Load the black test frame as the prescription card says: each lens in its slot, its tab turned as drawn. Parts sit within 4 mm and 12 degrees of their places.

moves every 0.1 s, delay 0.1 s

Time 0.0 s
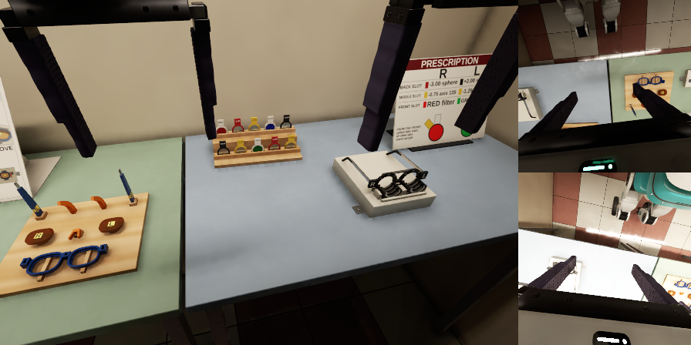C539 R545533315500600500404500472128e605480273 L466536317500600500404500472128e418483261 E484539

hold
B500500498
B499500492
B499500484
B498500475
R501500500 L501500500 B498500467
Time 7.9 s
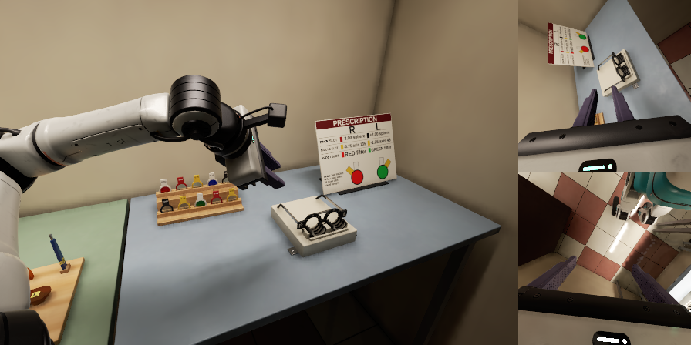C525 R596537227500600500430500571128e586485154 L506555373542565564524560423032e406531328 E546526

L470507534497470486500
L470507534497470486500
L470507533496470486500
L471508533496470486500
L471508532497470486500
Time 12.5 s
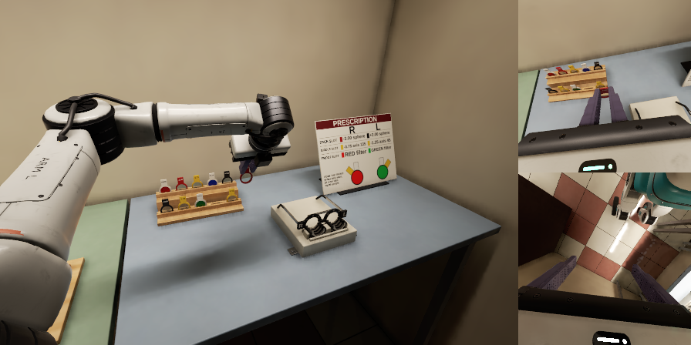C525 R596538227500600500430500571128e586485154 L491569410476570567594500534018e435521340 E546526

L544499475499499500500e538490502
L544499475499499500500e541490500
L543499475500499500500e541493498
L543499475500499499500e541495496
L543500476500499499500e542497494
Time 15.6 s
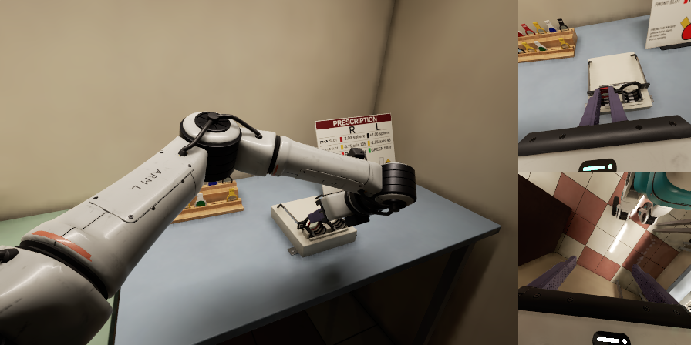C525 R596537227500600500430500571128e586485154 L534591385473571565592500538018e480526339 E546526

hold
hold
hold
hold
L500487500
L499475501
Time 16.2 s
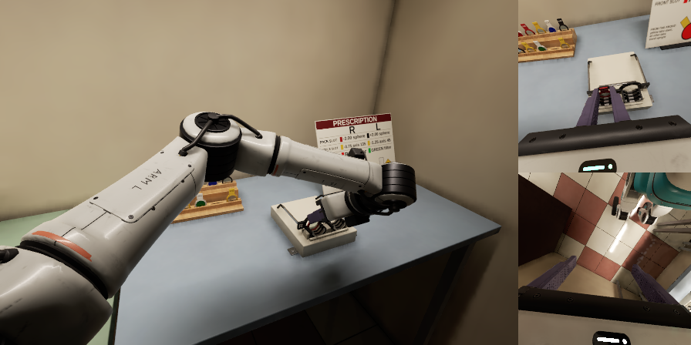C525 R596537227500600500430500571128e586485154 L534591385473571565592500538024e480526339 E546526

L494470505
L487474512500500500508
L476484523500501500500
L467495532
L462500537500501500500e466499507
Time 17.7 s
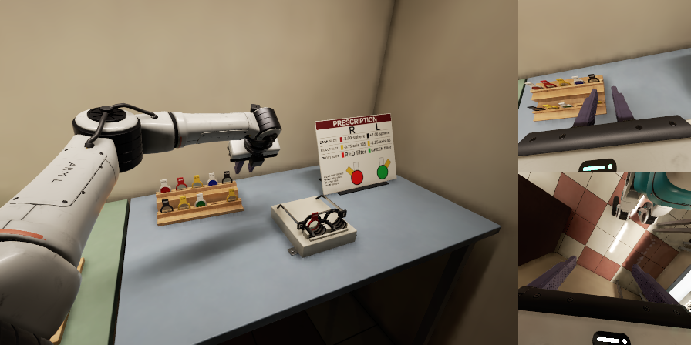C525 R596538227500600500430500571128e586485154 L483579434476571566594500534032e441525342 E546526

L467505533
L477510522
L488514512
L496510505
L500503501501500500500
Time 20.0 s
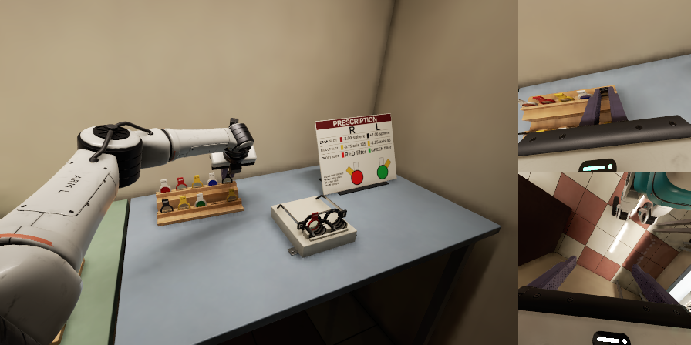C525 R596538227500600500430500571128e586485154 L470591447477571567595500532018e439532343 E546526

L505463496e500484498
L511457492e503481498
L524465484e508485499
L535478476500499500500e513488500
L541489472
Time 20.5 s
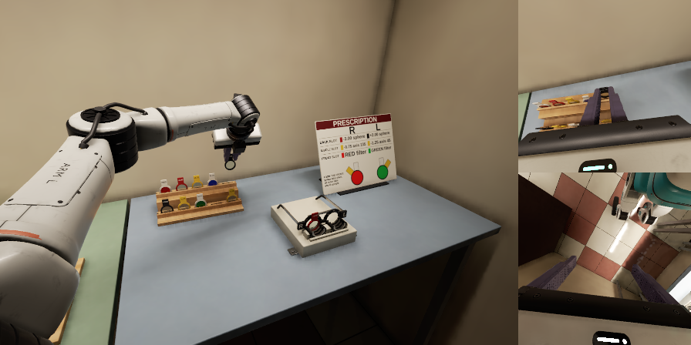C525 R596538227500600500430500571128e586485154 L476573443478571567595500532018e440525342 E546526

L543497470500498500500
L544500469
L544500469499499501500
L544499469
L544499469500499500500e531493497
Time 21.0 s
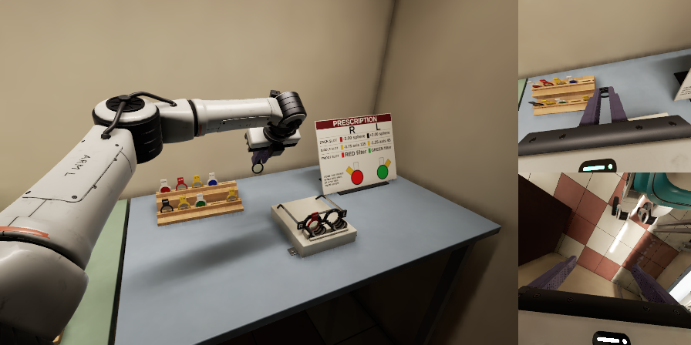C525 R596538227500600500430500571128e586485154 L499570426476570567594500534018e451521342 E546526

L544500469e533492495
L544499469499499500500
L544499469
L544499470500499500500
L543500470
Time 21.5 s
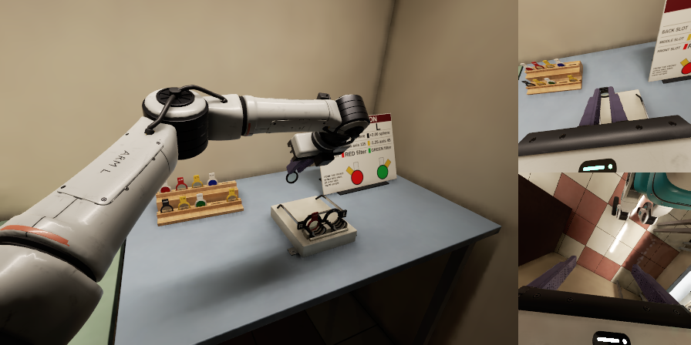C525 R596538227500600500430500571128e586485154 L524569409474571566593501536018e471518339 E546526

L543500470500499499500
L540505472
L535512476
L523526484
L511537493500500500500
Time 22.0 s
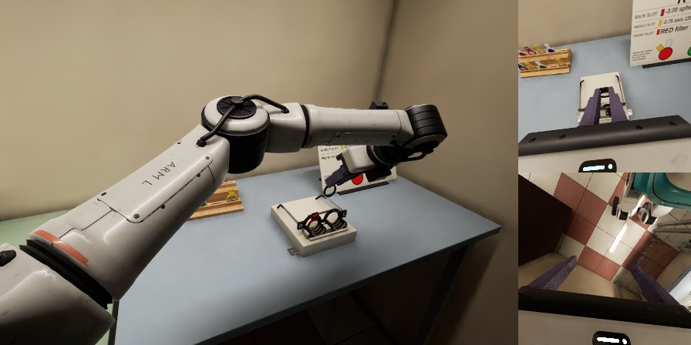C525 R596538227500600500430500571128e586485154 L547571393474571565593500537018e491521332 E546526

L503535498
L500525500
L500512500
L500503500
hold
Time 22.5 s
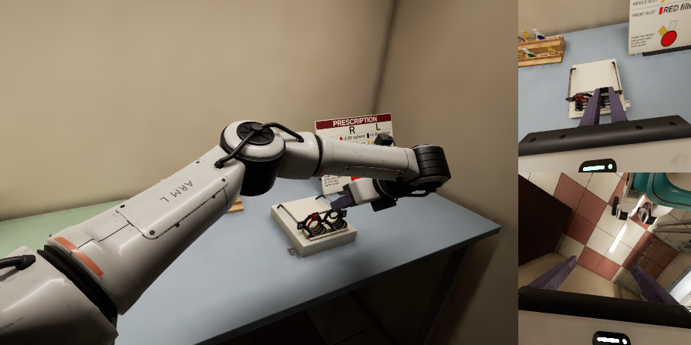C525 R596538227500600500430500571128e586485154 L550586391473571565593500537018e495528331 E546526

hold
L500501500
L500503500500499500500
L500505499
L500506499
L500506500
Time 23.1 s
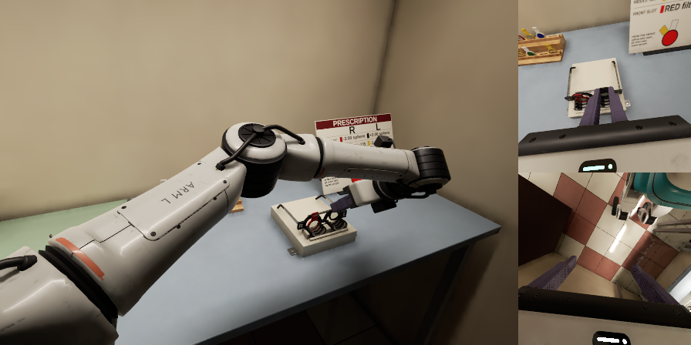C525 R596538227500600500430500571128e586485154 L550588391473571565592500538018e495529331 E546526

L500505500
L500505500
L500505500
L500505500500500500510
L500503500500500500506
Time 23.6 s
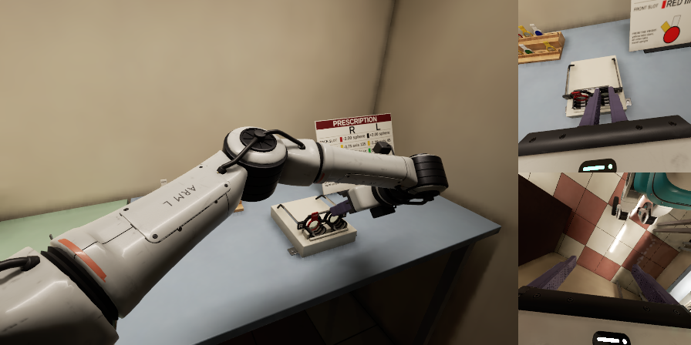C525 R596538227500600500430500571128e586485154 L550591391473571565592500538018e495530331 E546526

hold
hold
hold
hold
L500489500
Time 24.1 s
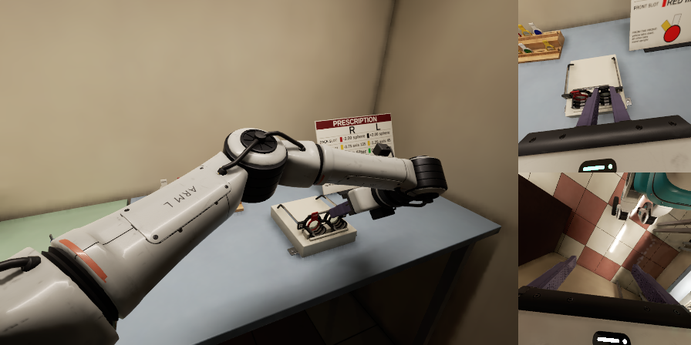C525 R596538227500600500430500571128e586485154 L550591391473571565592500538024e496531331 E546526

L499478500
L495472502
L487473506500500500508
L474482512
L463493517500501500500
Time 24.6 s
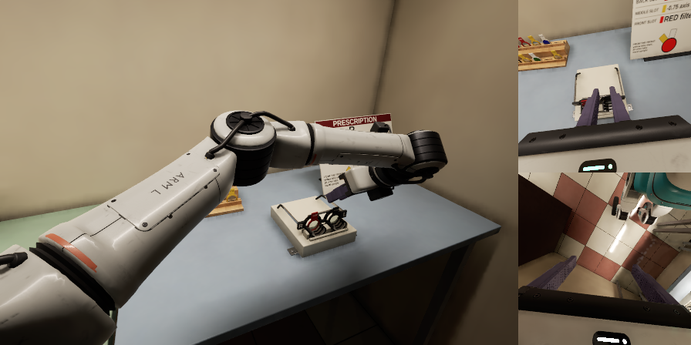C525 R596538227500600500430500571128e586485154 L545579393473571565593500538026e492525332 E546526

L457499520
L455500521e457494514
L455501521e459496511
L455500521500501500500e457498509
L454500521e456499506
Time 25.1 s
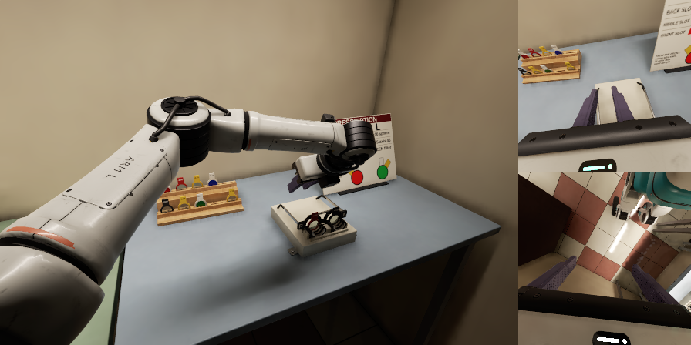C525 R596538227500600500430500571128e586485154 L521579404474571566593500537032e469521341 E546526

L454500521
L455501521500501501500
L455501521
L454500521
L455500521
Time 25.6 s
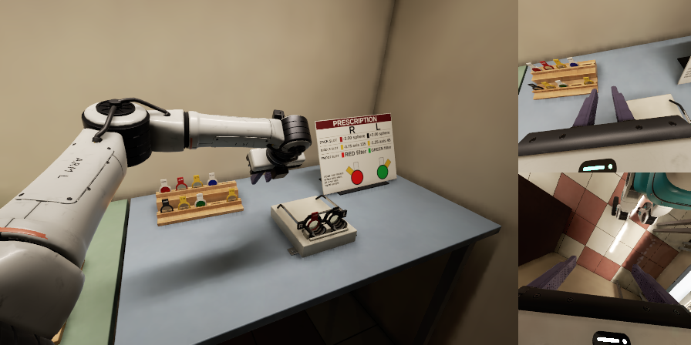C525 R596538227500600500430500571128e586485154 L496579415475571566594500535032e445523342 E546526

L455500521500501500500
L454500521
L454500520e470507492
L455500521500501500500e473505491
L455500521
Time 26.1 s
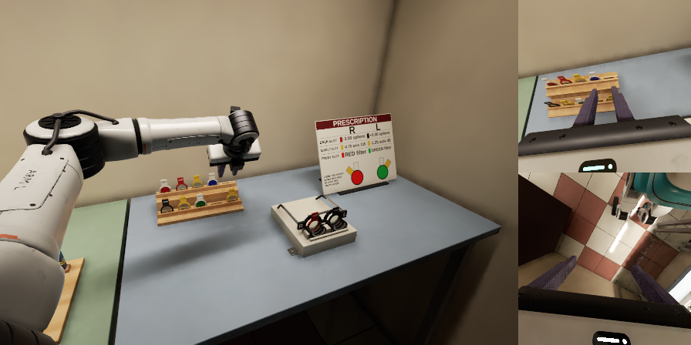C525 R596538227500600500430500571128e586485154 L470579427476571567594500534032e426527339 E546526

L455501520
L457502520501501500500
L462506518
L474511512
L487513506
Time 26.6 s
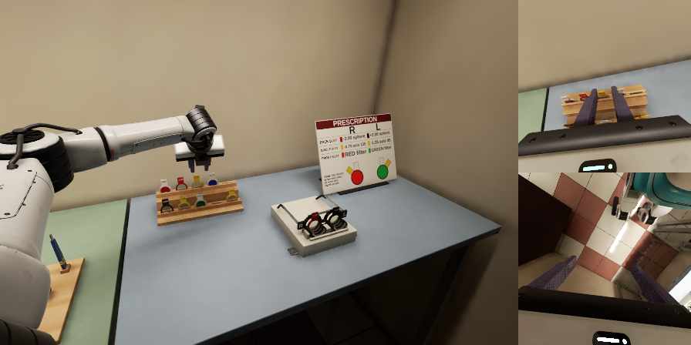C525 R596537227500600500430500571128e586485154 L447581437477571567595500532032e415532334 E546526

L496509502
hold
hold
hold
L500507500
L500514501
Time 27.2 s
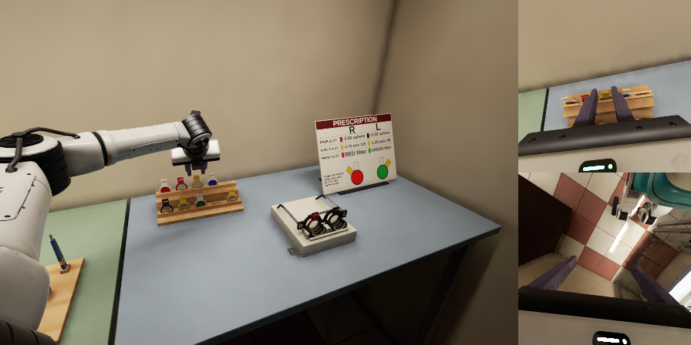C525 R596538227500600500430500571128e586485154 L445584438477570567595500532032e414533334 E546526

L499516501
L500514500
L500509500
hold
hold
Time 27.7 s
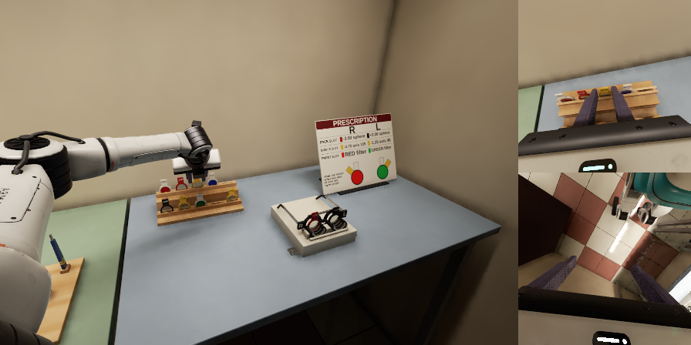C525 R596538227500600500430500571128e586485154 L445591439477570567595500532032e415534334 E546526

L500499500500500500468
hold
hold
hold
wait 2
L500498500
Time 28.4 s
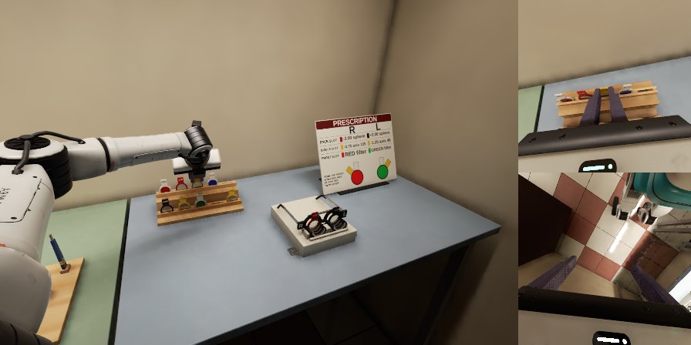C525 R596538227500600500430500571128e586485154 L445591439477570567595500532018e415534334 E546526

L500488500
L501476499
L505464496
L511458493e503486500
L523465486e508485503
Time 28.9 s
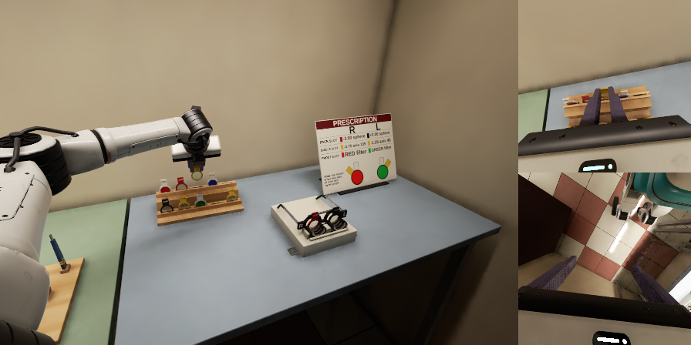C525 R596537227500600500430500571128e586485154 L447579438478570567595500532018e414533334 E546526

L534476479
L541489474499498501500
L544497473
L545500473500499500500
L544500472
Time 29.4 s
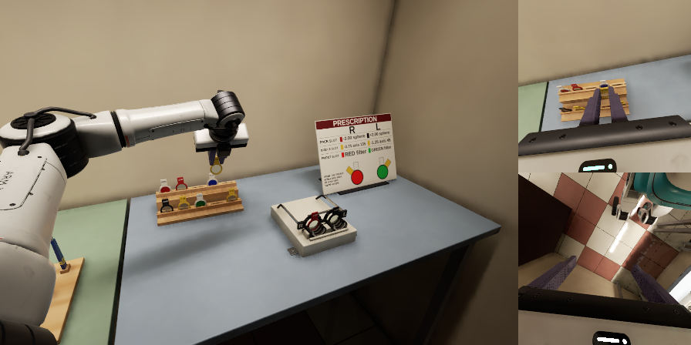C525 R596537227500600500430500571128e586485154 L467570425476570567594500534018e421526337 E546526

L544500472499499500500
L545500472e530487507
L545499472500499500500e531486505
L544499472500499500500
L544500472
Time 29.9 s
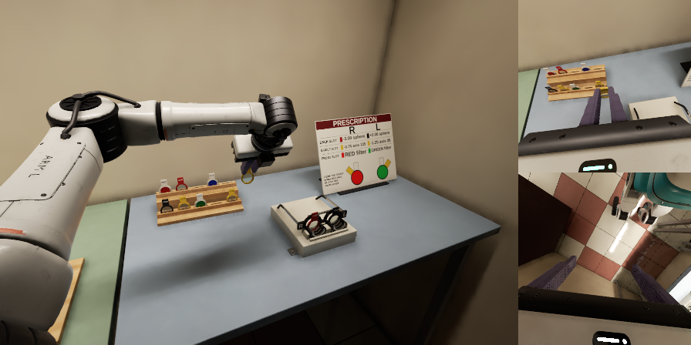C525 R596538227500600500430500571128e586485154 L492569409475570567594500535018e436521340 E546526

L545500473499499499500
L545499473
L544499472500499500500
L544499472e544493494
L544501473500499500500e544493491
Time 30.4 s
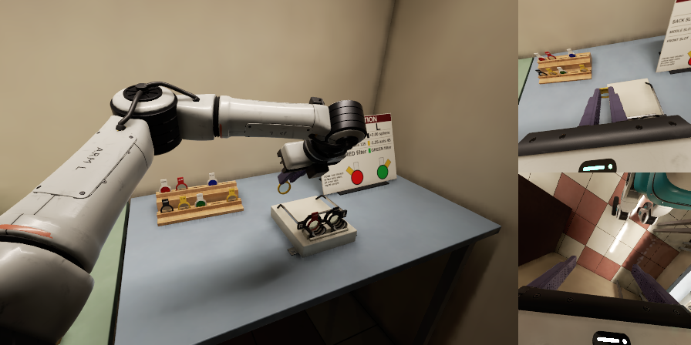C525 R596538227500600500430500571128e586485154 L517569394474571566593500537018e458517341 E546526

L540505475e541499491
L534512478
L522526487
L511536494
L503534499
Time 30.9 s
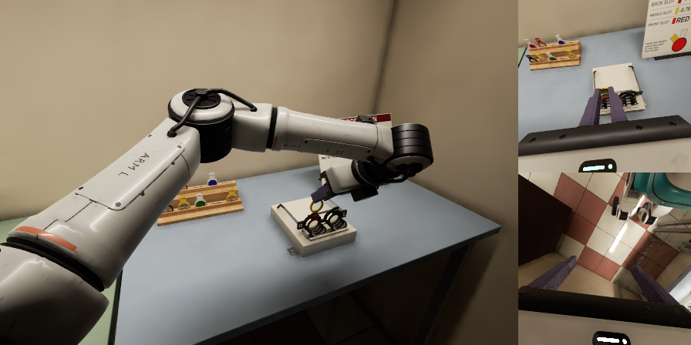C525 R596538227500600500430500571128e586485154 L535577383473571565592500538018e478518337 E546526

L500524500
L500512500
hold
hold
L500500500500499500500
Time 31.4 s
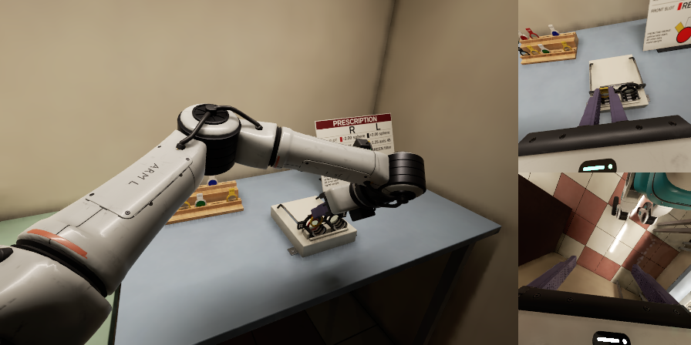C525 R596537227500600500430500571128e586485154 L535586383473571566593500538018e480523338 E546526

hold
hold
hold
L500502500
L500504500
L500506500
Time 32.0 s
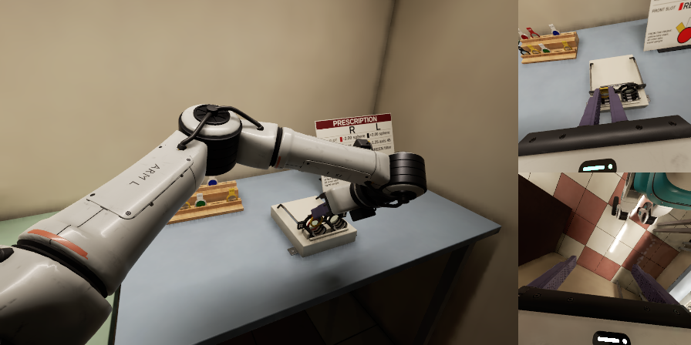C525 R596537227500600500430500571128e586485154 L535586383473571565592500539018e480524338 E546526

L500506500
L500505500
L500505500
L500505500
L500505500
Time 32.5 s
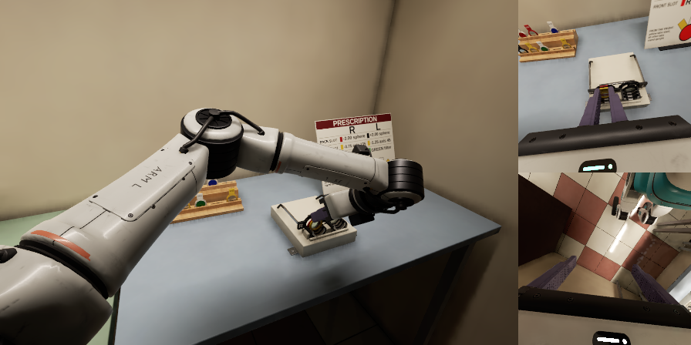C525 R596537227500600500430500571128e586485154 L535589383473571565592500539018e480525338 E546526

L500505500500500500510
L500503500500500500506
hold
hold
hold
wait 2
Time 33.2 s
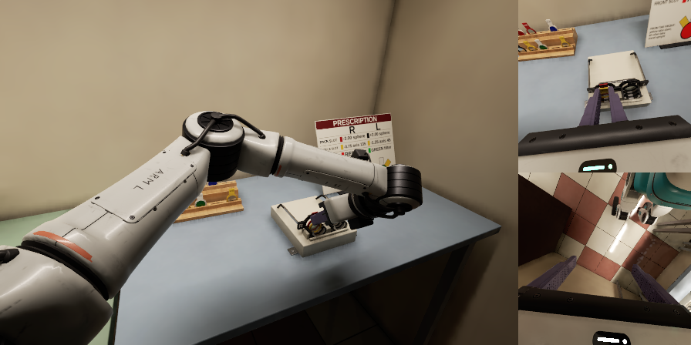C525 R596537227500600500430500571128e586485154 L535591383473570566592500539018e481526338 E546526

hold
hold
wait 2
L498500499
L495501498
L494501498
